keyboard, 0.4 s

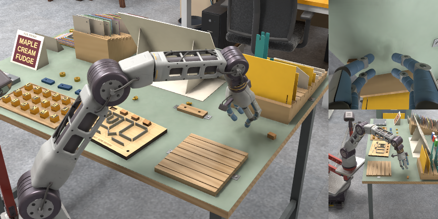R 246 860 1332, 23 94 26, -69 -3 72, 35, tips 18 -25 146, 18 25 146, -18 25 147, -18 -25 147. Base. Camera 1758, -1 53 85, 100 3 0

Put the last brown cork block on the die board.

> d85 f8 s25 i1 e1 l3
